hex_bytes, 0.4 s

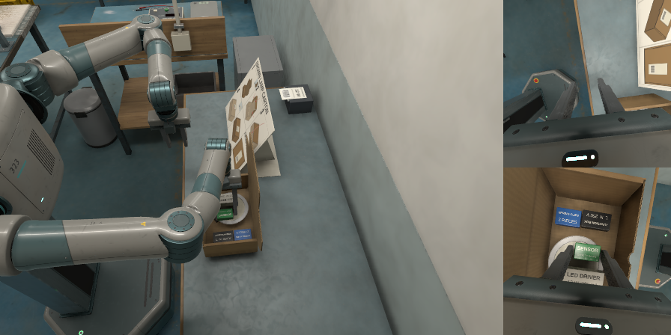R -89 1003 566, 4 95 -31, -99 0 -12, 64. L -264 883 783, -2 99 14, 99 0 11, 48. Base. Camera 1050, 0 80 61, 100 -1 0

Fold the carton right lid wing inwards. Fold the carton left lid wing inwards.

8617FA6DE8008008008018008008008008008009FC800800800
